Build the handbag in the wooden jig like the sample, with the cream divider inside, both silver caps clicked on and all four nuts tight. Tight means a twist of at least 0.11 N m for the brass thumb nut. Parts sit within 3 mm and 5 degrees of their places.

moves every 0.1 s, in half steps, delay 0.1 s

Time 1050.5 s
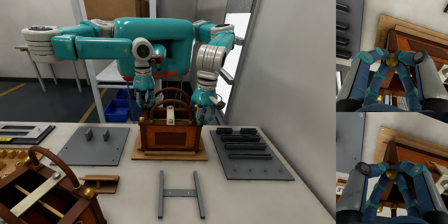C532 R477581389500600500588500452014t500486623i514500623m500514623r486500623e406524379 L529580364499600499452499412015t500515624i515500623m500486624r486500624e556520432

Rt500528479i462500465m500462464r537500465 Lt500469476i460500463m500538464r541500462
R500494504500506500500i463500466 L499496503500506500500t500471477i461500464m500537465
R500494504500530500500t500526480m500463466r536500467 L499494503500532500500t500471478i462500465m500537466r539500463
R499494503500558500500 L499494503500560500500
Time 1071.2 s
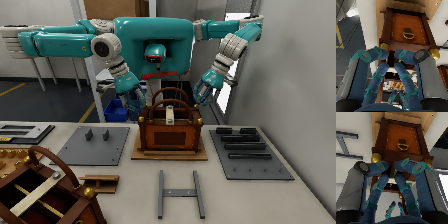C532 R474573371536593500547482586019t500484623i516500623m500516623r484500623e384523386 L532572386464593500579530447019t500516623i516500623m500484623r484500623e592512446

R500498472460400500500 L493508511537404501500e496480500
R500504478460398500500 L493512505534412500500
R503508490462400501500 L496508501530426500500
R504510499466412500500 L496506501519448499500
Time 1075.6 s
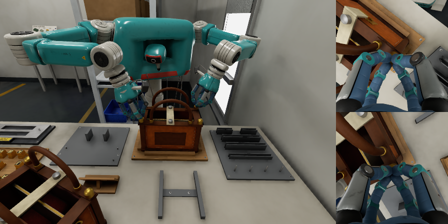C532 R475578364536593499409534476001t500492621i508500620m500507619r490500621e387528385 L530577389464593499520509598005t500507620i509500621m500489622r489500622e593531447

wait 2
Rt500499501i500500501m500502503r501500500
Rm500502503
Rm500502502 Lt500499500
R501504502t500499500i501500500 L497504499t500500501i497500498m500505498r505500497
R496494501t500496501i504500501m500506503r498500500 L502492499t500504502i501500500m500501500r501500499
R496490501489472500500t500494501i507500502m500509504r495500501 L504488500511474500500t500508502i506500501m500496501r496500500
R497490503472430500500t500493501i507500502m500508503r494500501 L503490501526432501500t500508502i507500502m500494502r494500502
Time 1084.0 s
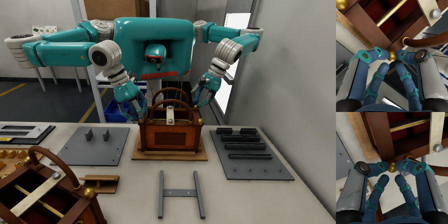C532 R475577364536593500559478422018t500484623i516500623m500516623r484500623e387530385 L531576389464593500409465479018t500516623i516500623m500484623r484500623e594523447

R499498503461398499500e500496500 L501498502539398501500
R499498503461398499500 L499498503540398500500
R499496503460398500500 L499496503540398500500
R499498503460398500500 L500496500540398500500
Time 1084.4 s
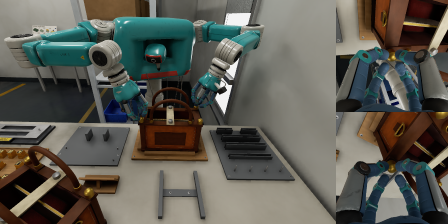C532 R475577364536593500593464494018t500484623i516500623m500516623r484500623e386530385 L531576389463593500454481413018t500516623i516500623m500484623r484500623e594519447

R500498500461398499500 L501498502539398501500
R500498500461398499500 L499498503539398501500
R499498503460398500500 L499498503540398500500
R499498503459398498500e500496500 L499498503540398500500
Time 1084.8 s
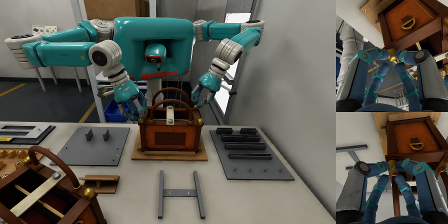C532 R475577364535593501566474570018t500484623i516500623m500516623r484500623e387530385 L531576389463593499529511405018t500516623i516500623m500484623r484500623e594516447

R499496503460396500500 L498496501540398500500
R499496503460396500500 L499496503540398500500e490470497
R501498502460398500500 L499498503539398501500
R499496503461398499500 L501498502538398499500
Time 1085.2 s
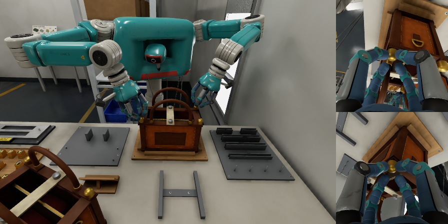C532 R475577364535594500495502600018t500484623i516500623m500516623r484500623e387530385 L531576389463593500585533459018t500516623i516500623m500484623r484500623e592511447

R501496502461398499500e500496500 L501496502540398500500
R501500502463406499500t500504500i496500500m500497500r504500500 L498498501539404501500t500496500i497500500m500504500r503500500
R503508501476440498500t500505500i495500500m500496500r505500500 L494508502523440500500t500495500i496500500m500505500r504500500
R507518502494486500500t500505500m500496500r505500500 L490518502504486500500
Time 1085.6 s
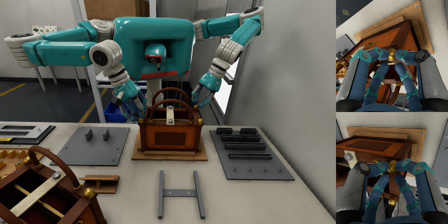C532 R475577364535594500429527566017t500485623i516500623m500516623r484500623e387529385 L531576388464593500586534538017t500515623i515500623m500484623r484500623e590505446

R505514502515540501500t500505500i495500500m500495500r506500500 L494512502483542500500t500495500i496500500m500505500r505500500
R501506502532582501500t500501499i499500499m500499499r502500499 L496506501468584499500t500498499i498500499m500502499r502500499
R501506502540600500500t500504498i491500496m500492496r508500496 L496508501463600499500t500493496i492500496m500509495r508500496
R501508502540604500500t500505497i490500495m500491495r509500495e502502499 L494508502461604499500
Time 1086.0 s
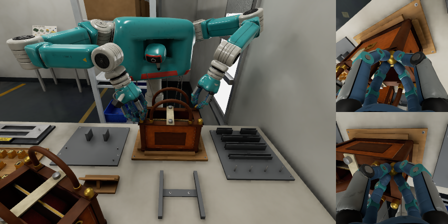C532 R476579364536593500445521581011t500489624i513500624m500513624r488500624e387531385 L530578389464593499592536515011t500512624i513500623m500487624r487500624e590507446

R501506502540604500500 L496506501460604500500
R501506502543604501500r507500496 L497506503460604500500t500494497
R501508502543602501500r505500497 L497506503461604499500
R501508502543604501500 L497506503461606499500i494500498m500507497r506500497
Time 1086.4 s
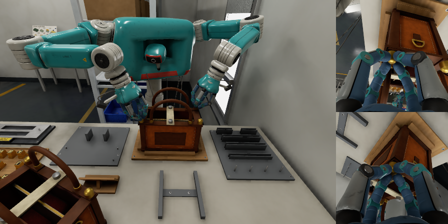C532 R476579364536593499520493598007t500491622i513500623m500511622r491500622e387531385 L530578388463593499573528437010t500512623i512500622m500489622r488500622e592513446

R501508504540604500500 L496508501460604500500
R501508504540604500500e500502500 L496508501460606500500m500506498r503500498
R501508504542604499500 L496508501459606498500
R501508504545606500500i490500495m501494497 L496510501459606498500
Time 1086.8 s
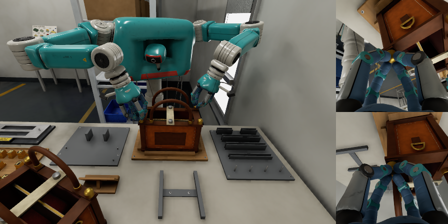C532 R476579364536593499581470551006t500491622i512500623m500511622r491500622e387531385 L530577389463593499506502400009t500512623i512500622m500490622r490500621e593518446

R501508504543604501500t500502499m501495498 L496510501460604500500i493501496r501501500
R503510503543604501500m501497498 L496510501460604500500i492501496m501506498r501501500
R503510501542604499500t500503498i493500496m500496498r506500497 L496510501460606500500i493500497m500507497r503500499
R503510501542604499500 L496512500460606500500
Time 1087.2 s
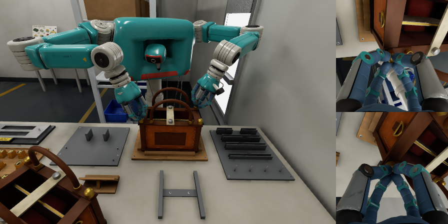C532 R476578364535593499589466470004t500491622i510500622m500508621r491500621e387532385 L530577389464593499435474428006t500509622i512500622m500489622r491500620e594521447

R503510503542604499500e500502500 L496512500460606500500t500498499
R503510503542604499500 L496512500461604499500r503500499
R503512503543604501500t500503499m500498499 L496512500461604499500
R503512503543604501500i495500498 L496512500460606500500
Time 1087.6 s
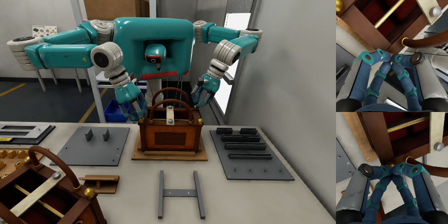C532 R475578364536593499538484409002t500491621i509500621m500507620r491500621e387532385 L530577389464593499407464504005t500508621i511500622m500489622r492500619e594525447

R503512503542604499500 L496512500460606500500
R505512502542602499500 L494512500460604500500
R505512502542604499500 L494512500460606500500
R505512502542604499500 L494512500461606499500
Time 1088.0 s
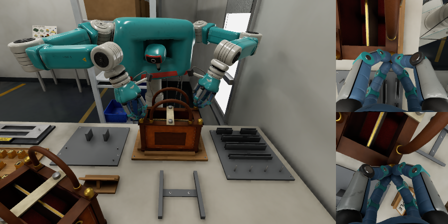C532 R475578364535594499463513408001t500492621i508500621m500507619r491500621e387533385 L531577389464593499440478577005t500507621i511500622m500489622r493500618e594528447

R505512502542604499500e500504500 L494512500461606499500
R504512500540598500500e502504499 L492512501464600501500e496512500
R504512500526562501500 L494514502477562500500
L494514502492524501500
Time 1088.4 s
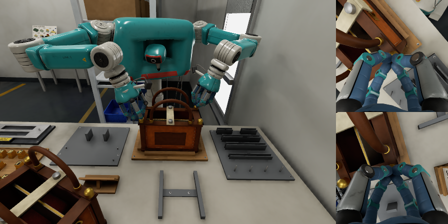C532 R475578364536593500412533465001t500493621i508500621m500506619r491500622e387533385 L531577389464593499510505599004t500508621i509500621m500490622r492500619e593529447

hold
R503512501502502499500
hold
hold
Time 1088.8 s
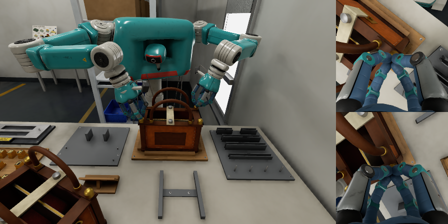C532 R475578364536593499409535475000t500493621i508500621m500506619r491500622e387534385 L531577389463593499520509598004t500508621i509500621m500490622r493500618e594529447

hold
Rt500499500i499500500m500502502r503500499
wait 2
R500504500t500499500i500500501m500503502r501500499 L496504501t500501500i498500498m500504497r500500501
R496494501t500496501i504500501m500506503r498500500 L501494502t500504501i502500500m500499499r496500503
R494490502489470500500t500493502i507500502m500509504r494500501 L503490501513470500500t500507502i506500502m500495501r492500504
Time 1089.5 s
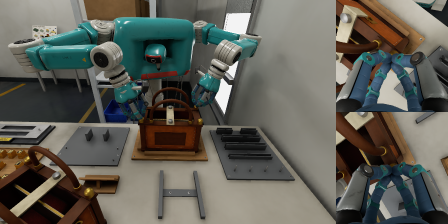C532 R475578364536593500409535475002t500491621i509500621m500507619r491500622e387533385 L531577389463593499520509598004t500508621i509500621m500491622r493500619e594529447

R496490501472428500500i507500501m500508503r493500501 L501492502528428500500t500507502i508500502m500493502r492500504
R499494503462406501500i505500501 L500496504536406499500i506500502
R499498503460398500500r497500501 L501498502539398501500
R498498501461398499500t500499500 L501498502539398501500
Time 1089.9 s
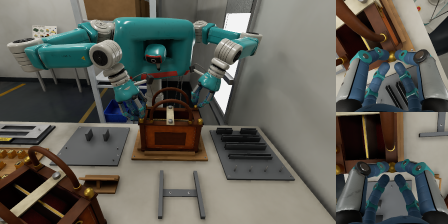C532 R475577364535594500437524426017t500484623i515500623m500515623r485500622e387533385 L531576389464593499467488593017t500515623i515500623m500485623r485500623e594528447

R498498501461398499500 L501496502540398500500r499500500
R499498503460398500500 L501496502539398501500
R501498502460396500500e502494499 L499498503539398501500e501482497
R501498502460398500500 L499498503540398500500
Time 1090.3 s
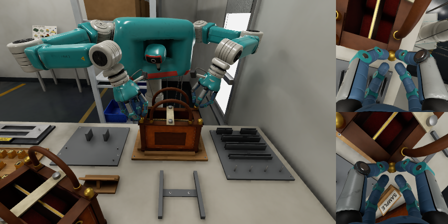C532 R475577364536593500509496400018t500484623i516500623m500516623r484500623e387533385 L531576389464593499413466537018t500516623i516500623m500484623r484500623e594525447

R498496501460398500500 L500498500540396500500
R498498501461398499500 L498498501539398501500
R501498502461398499500 L499496503539398501500
R499498503460396500500 L499498503540398500500
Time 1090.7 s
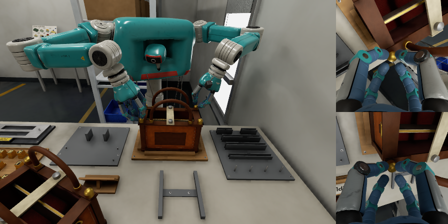C532 R475577364536593500575471440018t500484623i516500623m500516623r484500623e387532385 L531576388464593499417467456018t500516623i516500623m500484623r484500623e594522447

R499498503460396500500 L501498502540396500500
R499498503460398500500e502494499 L499498503539398501500
R499498503461398499500 L499496503539398501500
R499496503461398499500 L501498502539398501500
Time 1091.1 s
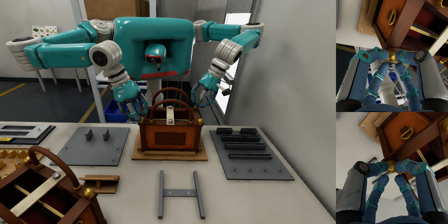C532 R475577364535593500592465520018t500484623i516500623m500516623r484500623e387532385 L531576389463593499475490404018t500516623i516500623m500484623r484500623e594519447

R501498502460398500500 L501498502540398500500
R501498502460398500500 L498496501540398500500e492474496
R499496503460398500500 L499498503540398500500
R498496501461398499500 L499498503539398501500
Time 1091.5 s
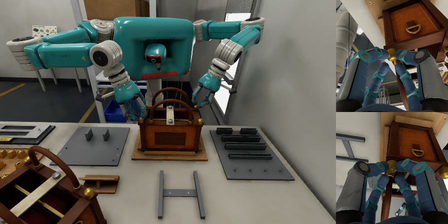C532 R475577364535594500548482586018t500484623i516500623m500516623r484500623e387532385 L531576388463593500550519416018t500516623i516500623m500484623r484500623e593514447

R498496501461398499500 L499496503539398501500
R501498502459398498500e500496500 L501496502540398500500
R499498503459398498500 L500498500540398500500
R499498503460398500500 L498498501540398500500
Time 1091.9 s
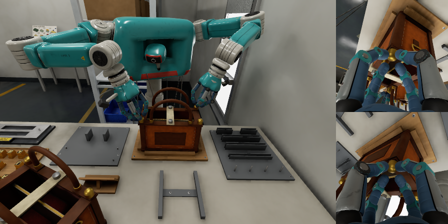C532 R475577364536593500473511596018t500484623i516500623m500516623r484500623e387531385 L531576389463593499592536483018t500516623i516500623m500484623r484500623e592509447

R499498503461398499500t500502500i499500500m500499500r502500500 L499498503539400501500t500499500i499500500m500501500r501500500
R503506501472428500500t500505500i496500500m500496500r505500500 L497504503528430500500t500496500i495500500m500505500r505500500
R507516502r505500500 L493516503
R507516502511526500500t500505500i496500500m500495500r505500500 L492516501489524500500t500496500i495500500m500505500r505500500
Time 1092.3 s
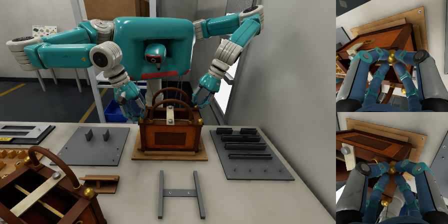C532 R475579364536593500424529558014t500487623i514500623m500514623r486500623e387532385 L530577389463593500583533546014t500514623i514500623m500486623r486500623e590504446

R503506501528572500500t500500499m500497500r501500500 L496506501472572500500t500499500i498500500m500501500r501500500
R501504502537596501500t500503498i494500497m500494496r507500496e504502499 L496506501463598499500t500495497i492500496m500506497r507500496
R500506500540604500500t500505497i491500496m500491495r510500495 L496506501460604500500t500494497i491500495m500508496r510500495
R500506500542606499500r509500495 L497506503460606500500t500494497m500508496
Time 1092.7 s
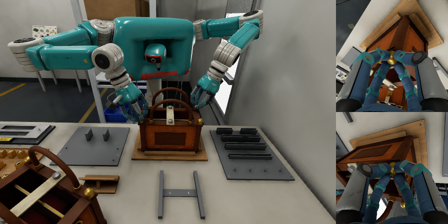C532 R476579364536593499466514593011t500489622i513500623m500513623r488500623e388533385 L530578388464593499593536491012t500513623i513500623m500488623r487500623e590508446

R501506502543604501500i492500496r506500497 L496506501459606498500
R501506502543604501500e502502499 L496506501459606498500i493500497
R501506502541604502500 L496506501460604500500
R501508502541604502500 L496506501461604499500
